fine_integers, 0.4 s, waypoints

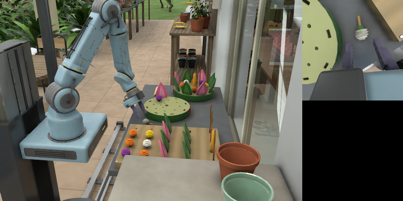R 374 184 25, 52 -28 -81, -46 -89 1, 41. Base. Camera 576 -1049 629, -12 91 -40, 99 13 -1
37446,18445,2513,27710,-6774,8944,4109,0,0,0

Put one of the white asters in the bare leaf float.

39544,16441,-1139,27645,-6806,8832,4110,3,8,0
